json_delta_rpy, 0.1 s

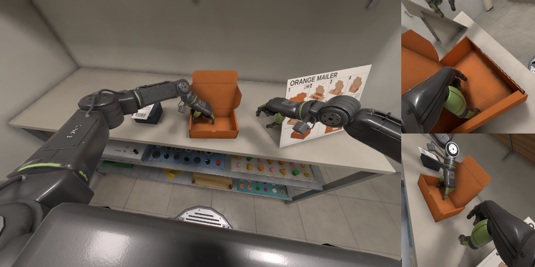R 493 -193 1006, 20 16 -97, 71 65 26, 29, tips 15 16 124, 15 77 125, 6 43 74, -10 41 66, -22 39 59. L 559 57 876, 0 0 -100, -8 100 0, 55, tips 15 0 124, 14 -95 125, 6 -44 73, -10 -41 65, -21 -39 59. Base. Head 8 54. Camera 93 8 1411, 59 8 -80, 14 -99 0

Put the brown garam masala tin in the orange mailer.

{"right": {"position": {"x": 0.7, "y": 0.2, "z": -0.3}, "grip": 0.31}, "left": {"position": {"x": -0.5, "y": -0.8, "z": 12.2}, "rotation": {"roll": -0.1, "pitch": -0.1, "yaw": 0.8}, "grip": 0.56}}
